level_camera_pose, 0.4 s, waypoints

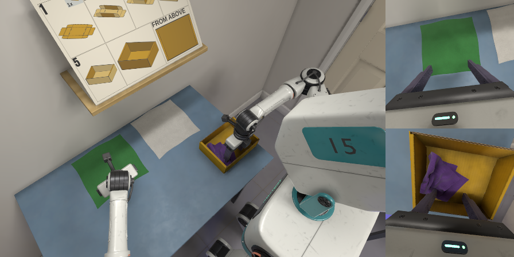R 206 941 477, -2 100 -1, 75 3 66, 82. L -282 892 334, -31 88 36, 76 0 65, 115. Base. Camera 969, 2 84 54, 100 -2 0
R552735369498600499575503566082 L430723333469588536576500565115 B500500500

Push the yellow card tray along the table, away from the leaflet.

R551726369
